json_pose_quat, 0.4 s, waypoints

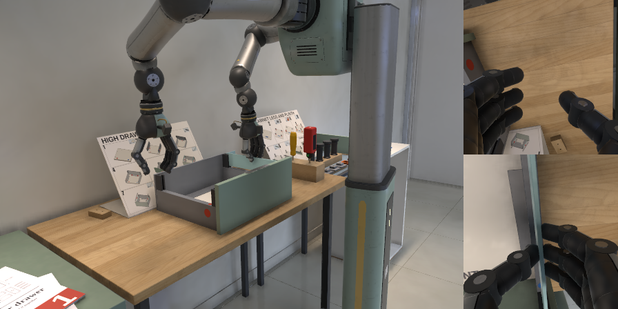R 346 -90 141, -3 -11 -99, -19 -98 11, 0, tips 0 -8 144, 23 7 146, 0 7 146, -23 7 146. L 362 444 240, 1 0 -100, 48 87 0, 36, tips 0 28 145, 23 -26 146, 0 -26 146, -23 -26 146. Base. Camera -337 1220 521, 50 -83 -24, -86 -50 -4
{"right": {"position": [0.346, -0.090, 0.141], "rotation": [0.054, 0.994, -0.094, -0.008], "gripper": 0.000, "thumb": [0.000, -0.008, 0.144], "index": [0.023, 0.007, 0.146], "middle": [0.000, 0.007, 0.146], "ring": [-0.023, 0.007, 0.146]}, "left": {"position": [0.362, 0.444, 0.240], "rotation": [0.003, 0.250, 0.968, 0.001], "gripper": 0.036, "thumb": [0.000, 0.028, 0.145], "index": [0.023, -0.026, 0.146], "middle": [0.000, -0.026, 0.146], "ring": [-0.023, -0.026, 0.146]}, "base": [0.000, 0.000, 0.000]}

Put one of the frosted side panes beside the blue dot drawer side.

{"right": {"position": [0.346, -0.090, 0.131], "thumb": [0.000, 0.016, 0.130], "index": [0.023, -0.006, 0.140], "middle": [0.000, -0.008, 0.138], "ring": [-0.023, -0.006, 0.140]}, "left": {"gripper": 0.037}}
